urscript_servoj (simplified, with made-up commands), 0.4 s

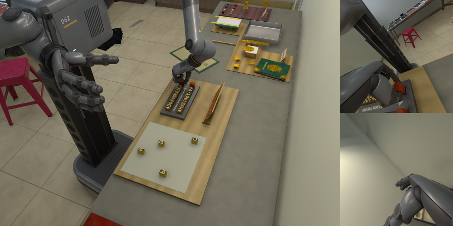R joints -38 95 63 140 -143 59 -21, 514 -279 522, 89 43 -12, 44 -90 4, 96, tips 17 -13 122, 29 106 123, 6 107 125, -18 107 121. L joints 70 74 -98 111 120 -70 -116, 373 259 57, -2 2 -100, 89 46 -1, 9, tips 16 -28 123, 25 -62 125, 6 -44 68, -13 -41 61. Torso joints 713. Camera 864 -556 849, -39 56 -73, 85 53 -5
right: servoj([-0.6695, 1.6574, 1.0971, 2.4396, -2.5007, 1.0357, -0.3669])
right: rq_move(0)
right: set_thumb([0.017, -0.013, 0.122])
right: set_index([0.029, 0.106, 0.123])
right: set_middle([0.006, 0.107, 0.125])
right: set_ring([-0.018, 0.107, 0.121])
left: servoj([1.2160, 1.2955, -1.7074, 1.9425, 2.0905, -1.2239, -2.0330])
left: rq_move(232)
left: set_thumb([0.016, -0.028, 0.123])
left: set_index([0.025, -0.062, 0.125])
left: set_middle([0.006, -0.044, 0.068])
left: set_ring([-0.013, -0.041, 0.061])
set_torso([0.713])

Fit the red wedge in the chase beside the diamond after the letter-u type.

right: servoj([-0.6696, 1.6594, 1.0957, 2.4372, -2.5014, 1.0344, -0.3658])
left: servoj([1.1958, 1.3172, -1.6961, 1.9334, 2.1189, -1.1785, -1.9808])
left: rq_move(255)
left: set_thumb([0.023, -0.066, 0.105])
left: set_index([0.022, -0.025, 0.104])
left: set_middle([0.006, -0.044, 0.065])
left: set_ring([-0.013, -0.042, 0.058])
